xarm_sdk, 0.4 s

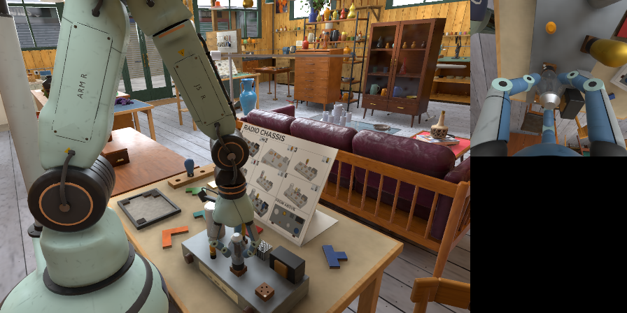R 258 -123 118, 2 -1 -100, 97 -24 2, 32, tips 0 -23 145, 21 12 145, -21 12 145. Base. Camera -53 -546 565, 56 74 -38, 78 -62 -5
arm.set_servo_cartesian([258.2, -123.2, 118.2, 178.9, 0.1, 76.2])
arm.set_gripper_position(192)
arm.move_thumb(0.0, -23.4, 145.2)
arm.move_index(20.8, 12.2, 144.8)
arm.move_middle(-21.4, 12.2, 144.7)
base.move(0.0, 0.0, 0.0)

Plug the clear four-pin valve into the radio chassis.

arm.set_servo_cartesian([259.4, -123.2, 125.7, 178.9, 0.1, 76.1])
arm.set_gripper_position(105)
arm.move_thumb(0.0, -0.9, 134.2)
arm.move_index(-6.1, -3.7, 128.9)
arm.move_middle(5.6, -2.7, 128.8)
base.move(0.1, 0.2, 0.0)
